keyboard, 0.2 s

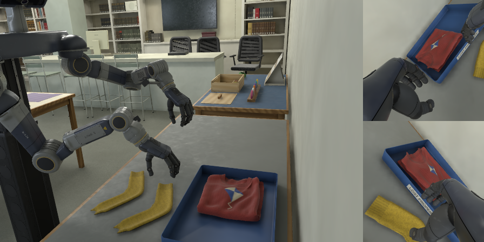R -92 487 884, 1 100 -1, 100 -1 -1, 64, tips 15 8 125, 21 88 126, 4 87 125, -13 87 122, -27 83 109. L -32 377 1094, -1 100 0, -75 0 66, 34, tips 15 -22 124, 21 -71 126, 4 -72 125, -12 -72 121, -28 -73 109. Base. Camera 599, -2 32 95, 100 5 0

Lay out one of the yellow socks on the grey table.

R> a13 f1 s20 q5 x20 thumb 0 6 0 index 0 -5 0 middle 0 -7 0 ring 0 -7 0 little 0 -3 0 L> a10 f13 s24 e6
